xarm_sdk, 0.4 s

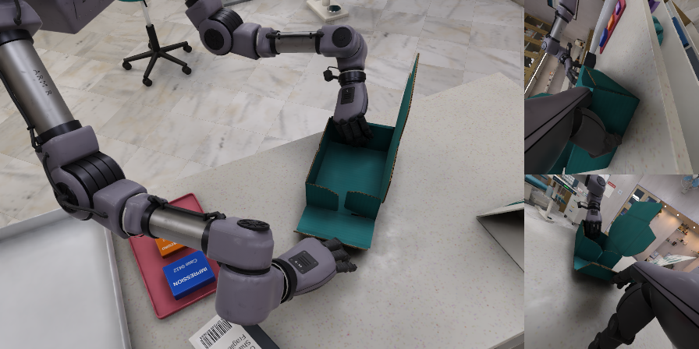R 587 -326 814, 13 21 -97, 50 83 25, 96, tips 15 -11 123, 26 103 125, 5 104 125, -16 105 122, -39 101 103. L 609 69 780, 47 -17 -86, 22 97 -6, 3, tips 15 -34 124, 21 -53 125, 5 -51 125, -11 -49 122, -28 -49 109. Base. Camera 650 -668 1487, -25 61 -75, 95 31 -6
right.set_servo_cartesian([586.9, -325.9, 813.7, 165.6, 0.1, 149.2])
right.set_gripper_position(850)
right.move_thumb(15.5, -11.0, 123.2)
right.move_index(25.7, 103.3, 125.1)
right.move_middle(5.0, 104.3, 125.0)
right.move_ring(-16.0, 105.1, 121.8)
right.move_little(-39.5, 100.9, 103.3)
left.set_servo_cartesian([609.3, 68.8, 780.2, -175.8, 29.9, 169.1])
left.set_gripper_position(29)
left.move_thumb(15.2, -33.6, 123.9)
left.move_index(20.9, -53.0, 125.1)
left.move_middle(5.0, -50.8, 125.4)
left.move_ring(-10.9, -48.9, 121.5)
left.move_little(-28.5, -48.9, 108.8)
base.move(0.0, 0.0, 0.0)

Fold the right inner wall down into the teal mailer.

right.set_servo_cartesian([592.9, -287.0, 838.6, 158.7, -0.2, 152.0])
right.set_gripper_position(806)
right.move_thumb(14.5, -5.4, 124.3)
right.move_index(25.7, 101.3, 125.1)
right.move_middle(5.0, 101.3, 125.0)
right.move_ring(-16.0, 102.1, 121.8)
right.move_little(-38.5, 97.9, 105.3)
left.set_servo_cartesian([608.6, 69.9, 776.7, -176.0, 29.7, 169.0])
left.set_gripper_position(0)
left.move_thumb(18.2, -63.8, 110.9)
left.move_index(19.9, -42.0, 120.1)
left.move_middle(5.0, -39.7, 118.4)
left.move_ring(-10.0, -42.9, 118.7)
left.move_little(-30.4, -48.7, 108.4)
